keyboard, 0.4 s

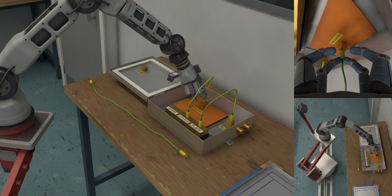R 234 691 1108, 51 85 -12, 24 0 97, 30, tips 18 -23 130, 18 23 131, -18 7 144, -18 -10 144. Base. Camera 758, 1 54 84, 100 -2 0

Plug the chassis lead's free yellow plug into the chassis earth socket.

> r2
